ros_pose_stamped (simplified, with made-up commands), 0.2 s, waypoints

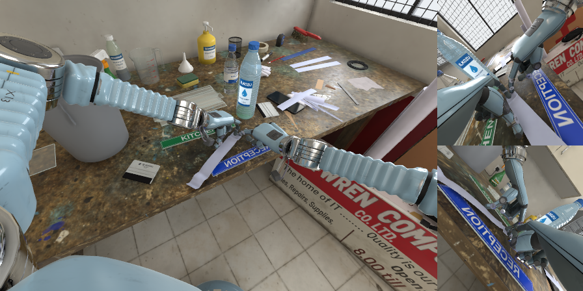R 580 25 916, 25 -2 -97, 61 78 15, 0, tips 35 119 86, 32 167 127, 6 62 69, -9 58 63, -21 58 57. L 568 140 928, -4 2 -100, -87 49 4, 48, tips 17 -39 127, 17 -140 127, 7 -68 79, -9 -63 70, -20 -61 61. Head 17 49. Camera 100 23 1436, 63 20 -75, 30 -96 0
right_pose: {position: {x: 0.5799, y: 0.0254, z: 0.9157}, orientation: {x: 0.333, y: 0.934, z: 0.033, w: 0.124}}
right_gripper: {position: 0.0000}
right_thumb: {thumb_x: 0.0345, thumb_y: 0.1193, thumb_z: 0.0857}
right_index: {index_x: 0.0318, index_y: 0.1671, index_z: 0.1267}
right_middle: {middle_x: 0.0061, middle_y: 0.0625, middle_z: 0.0689}
right_ring: {ring_x: -0.0092, ring_y: 0.0582, ring_z: 0.0626}
right_little: {little_x: -0.0210, little_y: 0.0578, little_z: 0.0566}
left_pose: {position: {x: 0.5682, y: 0.1401, z: 0.9281}, orientation: {x: 0.506, y: -0.862, z: -0.018, w: 0.014}}
left_gripper: {position: 0.0484}
left_thumb: {thumb_x: 0.0166, thumb_y: -0.0395, thumb_z: 0.1275}
left_index: {index_x: 0.0165, index_y: -0.1402, index_z: 0.1269}
left_middle: {middle_x: 0.0070, middle_y: -0.0685, middle_z: 0.0794}
left_ring: {ring_x: -0.0091, ring_y: -0.0626, ring_z: 0.0703}
left_little: {little_x: -0.0203, little_y: -0.0605, little_z: 0.0613}
head: {pan: 0.301, tilt: 0.849}

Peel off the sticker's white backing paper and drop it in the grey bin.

right_pose: {position: {x: 0.5808, y: 0.0239, z: 0.9138}, orientation: {x: 0.334, y: 0.934, z: 0.029, w: 0.124}}
right_thumb: {thumb_x: 0.0347, thumb_y: 0.1191, thumb_z: 0.0857}
right_index: {index_x: 0.0309, index_y: 0.1635, index_z: 0.1288}
right_middle: {middle_x: 0.0059, middle_y: 0.0618, middle_z: 0.0693}
right_ring: {ring_x: -0.0095, ring_y: 0.0581, ring_z: 0.0625}
right_little: {little_x: -0.0208, little_y: 0.0580, little_z: 0.0571}
left_pose: {position: {x: 0.5701, y: 0.1408, z: 0.9267}, orientation: {x: 0.506, y: -0.862, z: -0.020, w: 0.015}}
left_gripper: {position: 0.0473}
left_thumb: {thumb_x: 0.0164, thumb_y: -0.0396, thumb_z: 0.1275}
left_index: {index_x: 0.0164, index_y: -0.1387, index_z: 0.1274}
left_middle: {middle_x: 0.0071, middle_y: -0.0682, middle_z: 0.0794}
left_ring: {ring_x: -0.0093, ring_y: -0.0630, ring_z: 0.0699}
left_little: {little_x: -0.0196, little_y: -0.0608, little_z: 0.0608}
